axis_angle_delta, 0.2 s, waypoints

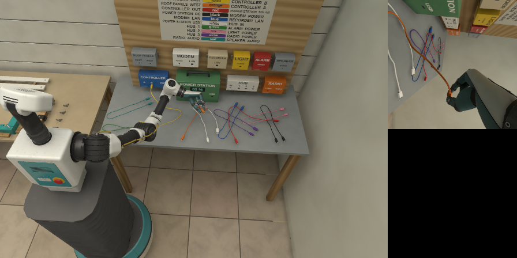R 462 -607 1022, -69 -51 -52, 53 -84 12, 1, tips 14 36 124, 16 58 126, 6 45 63, -10 43 56, -22 42 51. Base. Camera -545 -595 2168, 60 2 -80, 5 -100 1

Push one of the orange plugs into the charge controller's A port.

position: 8.2 -3.6 10.0; rotation: -0.29 0.04 0.96 18.4; gripper: 0.0; thumb: 0.3 1.3 -0.3; index: 0.1 -1.3 -0.4; middle: 0.0 0.0 0.0; ring: 0.0 0.0 0.0; little: 0.1 -0.1 0.1
base: 0.0 0.1 -0.1
